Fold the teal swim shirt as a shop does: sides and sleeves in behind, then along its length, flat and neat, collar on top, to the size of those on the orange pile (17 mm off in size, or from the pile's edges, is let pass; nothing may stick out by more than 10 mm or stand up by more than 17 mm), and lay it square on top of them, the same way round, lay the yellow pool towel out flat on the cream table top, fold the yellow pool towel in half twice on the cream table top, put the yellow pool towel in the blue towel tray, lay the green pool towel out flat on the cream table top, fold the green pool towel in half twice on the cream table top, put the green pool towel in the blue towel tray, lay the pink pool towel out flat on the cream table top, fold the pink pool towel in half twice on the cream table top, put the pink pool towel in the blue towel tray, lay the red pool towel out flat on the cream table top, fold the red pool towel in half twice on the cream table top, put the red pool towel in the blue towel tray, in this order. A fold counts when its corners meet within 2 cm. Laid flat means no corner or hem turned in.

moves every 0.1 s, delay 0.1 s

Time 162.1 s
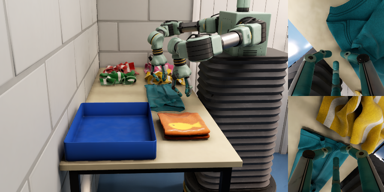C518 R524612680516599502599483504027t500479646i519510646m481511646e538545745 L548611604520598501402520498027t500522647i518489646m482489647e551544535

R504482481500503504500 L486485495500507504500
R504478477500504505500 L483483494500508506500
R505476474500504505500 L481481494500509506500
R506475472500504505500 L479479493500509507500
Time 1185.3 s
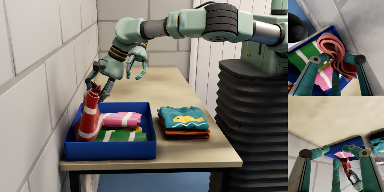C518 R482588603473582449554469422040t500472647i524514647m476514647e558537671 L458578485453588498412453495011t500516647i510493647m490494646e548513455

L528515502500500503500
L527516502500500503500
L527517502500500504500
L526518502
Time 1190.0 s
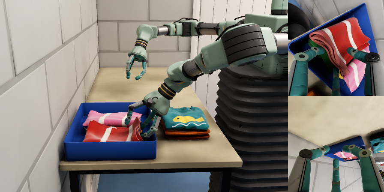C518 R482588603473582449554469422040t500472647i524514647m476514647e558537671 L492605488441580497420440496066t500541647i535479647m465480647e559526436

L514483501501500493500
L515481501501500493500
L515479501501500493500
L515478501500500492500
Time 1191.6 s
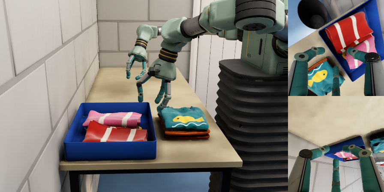C518 R482588603473582449554469422040t500472647i524514647m476514647e558537671 L504581489473596498404473495066t500541647i535479647m465480647e564504437

L502489500500500494500
L501492500
L502495500
hold
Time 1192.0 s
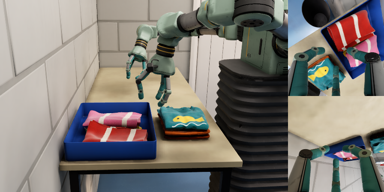C518 R482588603473582449554469422040t500472647i524514647m476514647e558537671 L505578489478598498402478495066t500541647i535479647m465480647e563502439

hold
hold
L496502498502500500500
L491505497504499501500
L485510495506499501500
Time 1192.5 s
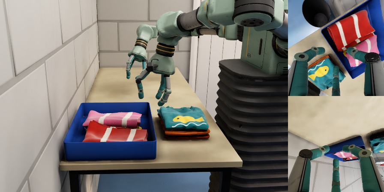C518 R482588603473582449554469422040t500472647i524514647m476514647e558537671 L504578489479598499402479495066t500541647i535479647m465480647e563502439

L481513494507499502500
L478517493509499503500
L477520493510498503500
L478524493511498503500
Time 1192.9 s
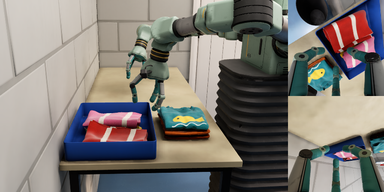C518 R482588603473582449554469422040t500472647i524514647m476514647e558537671 L499582488477597506403478493066t500541647i535479647m465480647e562507438

L478526493511498503500
L479529494511499503500
L481531495511499503500
L484532496510499503500
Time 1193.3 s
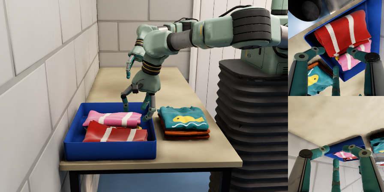C518 R482588603473582449554469422040t500472647i524514647m476514647e558537671 L491590486475595517404477488066t500541647i535479647m465480647e561517435

L488532497509499503500
L493530498
L497528499
L500524500
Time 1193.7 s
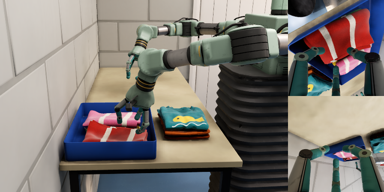C518 R482588603473582449554469422040t500472647i524514647m476514647e558537671 L486601486472593526404476485066t500541647i535479647m465480647e561526434

L501520501
hold
L501506500
hold
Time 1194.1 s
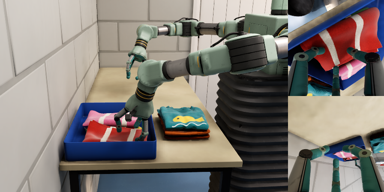C518 R482588603473582449554469422040t500472647i524514647m476514647e558537671 L486608486472592527404475484066t500541647i535479647m465480647e560531435

Li500501500
hold
hold
Li499501500
hold
L501499501
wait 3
L501500501e498499503
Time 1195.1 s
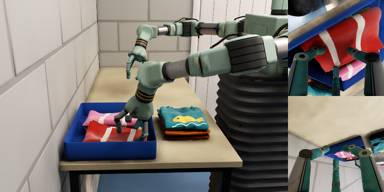C518 R482588603473582449554469422040t500472647i524514647m476514647e558537671 L486609486472592526404475484066t500541647i535480646m465480647e560531435

L501500502
L501500504
L501500505
L501500507
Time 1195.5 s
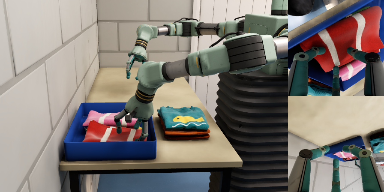C518 R482588603473582449554469422040t500472647i524514647m476514647e558537671 L486609486472592526404475485065t500541647i535480646m465480647e559531435

L501499507i499500501
L501499507
L500499507i499499501
L500500507501500500500i499499500
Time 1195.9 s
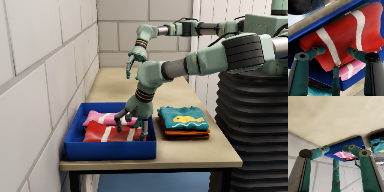C518 R482588603473582449554469422040t500472647i524514647m476514647e558537671 L486609489472592526404475485065t500541647i535481647m465480647e558531436

L500500507
L501500506
L501499505
hold
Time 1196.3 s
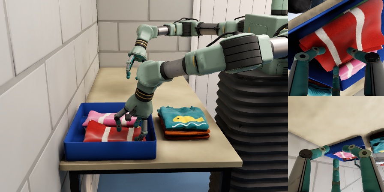C518 R482588603473582449554469422040t500472647i524514647m476514647e558537671 L485609491472592527404476484065t500541647i535480647m465480647e558531437

L501499502i499499500
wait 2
Li499499499
hold
L501499500
L501494500i500498500
L501489500500500501500
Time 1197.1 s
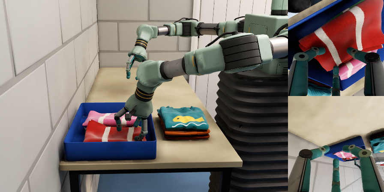C518 R482588603473582449554469422040t500472647i524514647m476514647e558537671 L485609491472592527404476484065t500541647i535480646m465480647e557531438

L501483500
L502479501
L503476503499500500500i500500501
L504475507497499500500i500501501
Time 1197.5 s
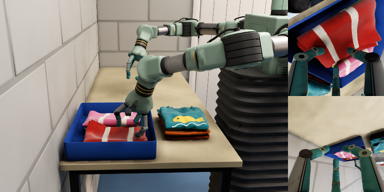C518 R482588603473582449554469422040t500472647i524514647m476514647e558537671 L485604491471592527404475484066t500541647i535478646m465480647e558529437

L507474514494499499500
L510474520491499499500i500501500
L512474525490499498500
L513475527489499498500
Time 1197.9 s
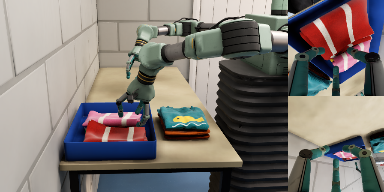C518 R482588603473582449554469422040t500472647i524514647m476514647e558537671 L487597496472594521404475485066t500541647i535479647m465480647e557522439

L513476527489499498500
L513478527489499497500
L513480525489499497500
L512482525490498496500
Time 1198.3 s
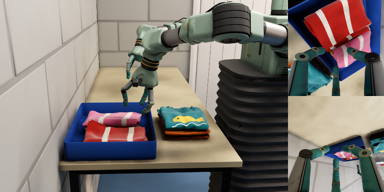C518 R482588603473582449554469422040t500472647i524514647m476514647e558537671 L491590504474596509404475487066t500541647i535479647m465480647e553513448

L512484523491499497500
L511486521492499497500
L510488518493499497500
L509491514495499497500
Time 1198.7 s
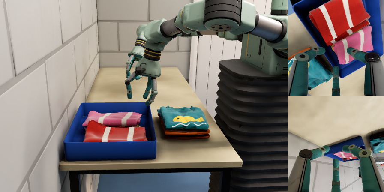C518 R482588603473582449554469422040t500472647i524514647m476514647e558537671 L495585511477597499403477488066t500541647i535479647m465480647e550506457

L506493509
L504496504498500499500
hold
hold
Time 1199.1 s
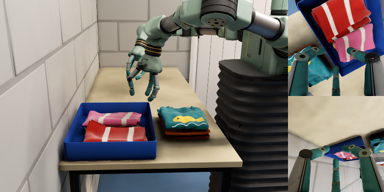C518 R482588603473582449554469422040t500472647i524514647m476514647e558537671 L496583514480598495403479488066t500541647i535479647m465480647e548504462

hold
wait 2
L500500495502499500500
L498501490504497500500
L497502485506496500500e504508484
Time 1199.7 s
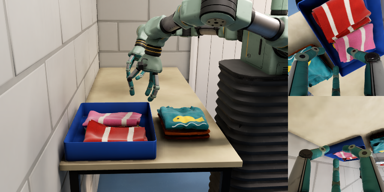C518 R482588603473582449554469422040t500472647i524514647m476514647e558537671 L496583514480598495403479488066t500541647i535479647m465480647e548503463

L496503482508495499500e505510481
L496504480509495499500
L495505478510495499500
L494506477510494499500
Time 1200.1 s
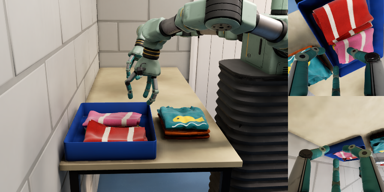C518 R482588603473582449554469422040t500472647i524514647m476514647e558537671 L494585509481598502404482481066t500541647i535479647m465480647e550506457

L494507475510493498500
L493508475510493498500
L493508474511493497500
L493509474511493497500
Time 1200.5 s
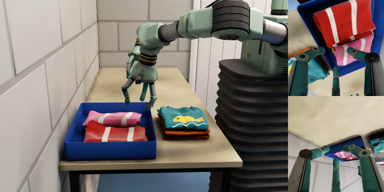C518 R482588603473582449554469422040t500472647i524514647m476514647e558537671 L492587502482598512405486473066t500541647i535479647m465480647e553511449

L492510474510492497500
L492511475510492496500
L491512475509492496500
L491513476508492495500
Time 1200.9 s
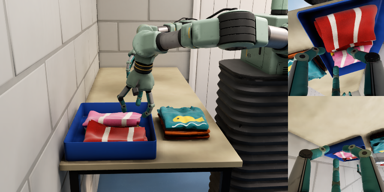C518 R482588603473582449554469422040t500472647i524514647m476514647e558537671 L489591494485597521407494464066t500541647i535479647m465480647e555517443

L491514478508492494500
L490515478507492492500
L490517478507492491500
L489518480506492491500
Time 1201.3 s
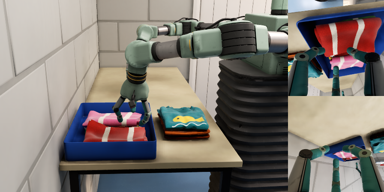C518 R482588603473582449554469422040t500472647i524514647m476514647e558537671 L486596487490595528411504455066t500541647i535479647m465480647e555523441

L490519483506493491500
L493518487504494493500
L496517491503496495500
L498515495
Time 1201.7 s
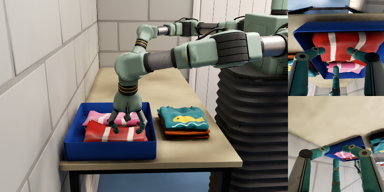C518 R482588603473582449554469422040t500472647i524514647m476514647e558537671 L483602482497594534415515449066t500541647i535479647m465480647e552530445

L500515497
L501512499
L502511500
L502507501500500500500
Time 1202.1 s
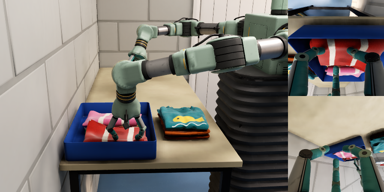C518 R482588603473582449554469422040t500472647i524514647m476514647e558537671 L482607481498594534416517449066t500541647i535479647m465480647e551533446

L501505503
L501504504
L501503506
L501502506
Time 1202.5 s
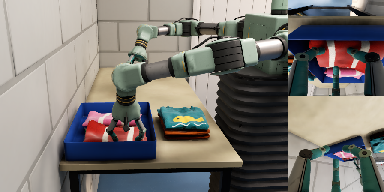C518 R482588603473582449554469422040t500472647i524514647m476514647e558537671 L482609482498594534416517449065t500541647i535479647m465480647e550535447

L501500507
L501500507
L501499507
L501499507
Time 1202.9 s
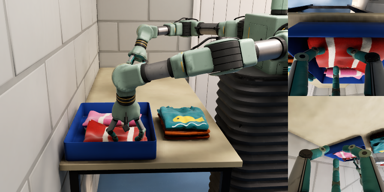C518 R482588603473582449554469422040t500472647i524514647m476514647e558537671 L482610484498594534416517449066t500541647i535480647m465480647e550535448

L501499507
L501499507
L501499506
L502500505
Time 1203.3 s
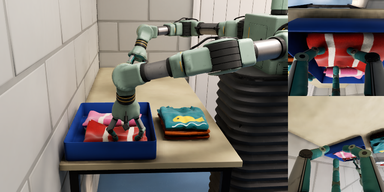C518 R482588603473582449554469422040t500472647i524514647m476514647e558537671 L481610486498594534416517449066t500541647i535480647m465480647e549535449

L502499505
L501499504i500500499
L501499504
L501499503
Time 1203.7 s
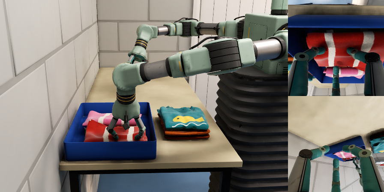C518 R482588603473582449554469422040t500472647i524514647m476514647e558537671 L481610487498594534416517449066t500541647i535480646m465480647e549535450

L501499503t500499500
hold
Li499500501
hold
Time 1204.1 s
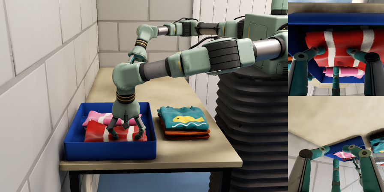C518 R482588603473582449554469422040t500472647i524514647m476514647e558537671 L481610488498594534416517449066t500540647i536480647m465480647e549535450

hold
L502499501
L502499502
L502499503
L501499504i499500500
L501498505
L501498506
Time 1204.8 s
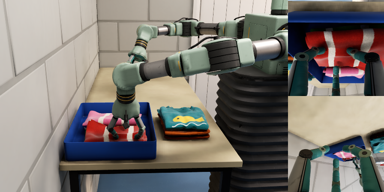C518 R482588603473582449554469422040t500472647i524514647m476514647e558537671 L481610489498594534416517449065t500540647i535480647m465480647e549535450

L501498507t500501500
L501497507
L501497508i499500500
L501496508
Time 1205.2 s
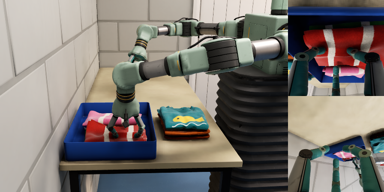C518 R482588603473582449554469422040t500472647i524514647m476514647e558537671 L481610491498594534416517448065t500541647i535480647m465480647e548535451

L501495509
L501493509i499499500
L501490509t500499500
L501487508i500499500
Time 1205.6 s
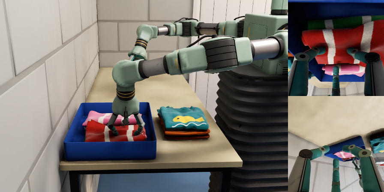C518 R482588603473582449554469422040t500472647i524514647m476514647e558537671 L481608494498594534416517449065t500541647i535480647m465480647e548534452

L502484508i501500500
L503481509
L505480511498502502500
L507480512496504505500
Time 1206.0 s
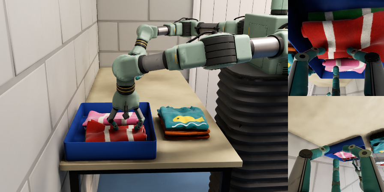C518 R482588603473582449554469422040t500472647i524514647m476514647e558537671 L481604497498594534416517448065t500540647i535479647m465480647e547532453

L510479515494507509500
L513479516491510511500
L515479518489512512500
L517480519487512512500
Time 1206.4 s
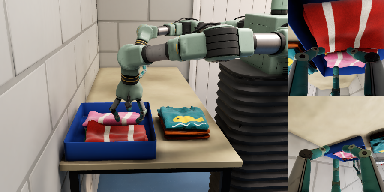C518 R482588603473582449554469422040t500472647i524514647m476514647e558537671 L483598501493595529412508453065t500540647i535480647m465480647e549526451

L516480519487512510500
L515481519488511507500e497473515
L514481518488510504500e495474520
L514482517489508502500e494475523
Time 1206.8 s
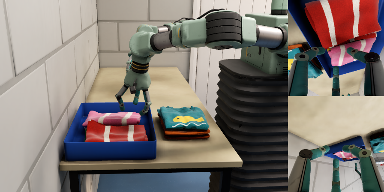C518 R482588603473582449554469422040t500472647i524514647m476514647e558537671 L487592507485597517407491465065t500540647i535480647m465480647e549517452

L513483516489507501500
L513484515489506501500
L512486515490506501500
L511487513491505501500
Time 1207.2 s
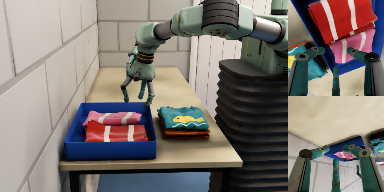C518 R482588603473582449554469422040t500472647i524514647m476514647e558537671 L491587512484598507404486475065t500540647i535480647m465480647e548509459

L509489512492505500500
L508491509493504500500
L506493505
L504496502497501500500
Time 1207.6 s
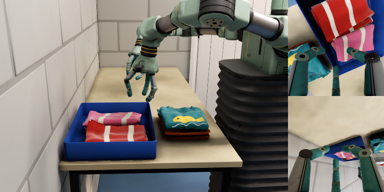C518 R482588603473582449554469422040t500472647i524514647m476514647e558537671 L494584516483599498403483482065t500540647i535480647m465480647e547503465

hold
hold
hold
R501497494502499500500
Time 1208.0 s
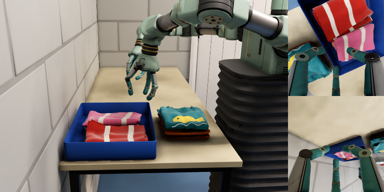C518 R482588603473582449554469422040t500472647i524514647m476514647e558537671 L495583516483598496403483483065t500540647i535480647m465480647e547502467

R501495488504498499500
R502492480506496498500
R502490475508495498500
R502489471510495498500
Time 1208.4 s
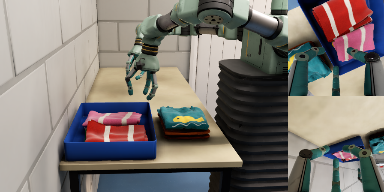C518 R482587599475584452555471422040t500472647i524514647m476514647e555536669 L495583516483598495403483483065t500540647i535480647m465480647e547502467

R502487467511494498500
R502486464512493497500
R502485462512493497500
R502485460512493497500
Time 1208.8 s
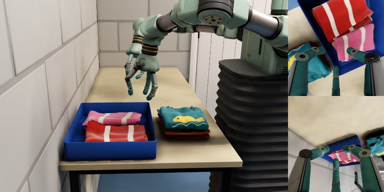C518 R482584589481590460560479423040t500472647i524514647m476514647e548531660 L495583516483598496403483483065t500540647i535480647m465480647e547502467

R502485460513493497500
R503485461513493497500
R503486463512493497500
R503487465511493497500
